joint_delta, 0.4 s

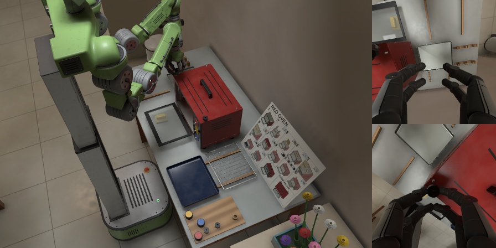R joints -44 1 74 34 127 138 -143, 426 134 287, 0 0 -100, 69 -72 0, 19, tips 19 -18 146, 18 17 146, -18 5 142, -18 -7 143. L joints 15 -10 86 42 110 160 -5, 499 306 338, 0 0 -100, 17 99 0, 34, tips 19 25 146, 18 -25 147, -18 -25 146, -18 25 146. Torso joints 837. Base. Camera 30 -1133 1442, 21 60 -77, 93 -37 -5

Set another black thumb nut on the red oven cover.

R501510485500507490506486t500511496i500483494m500495498r500505498 Lt500501500i500500500m500499500r500501500 B500500500
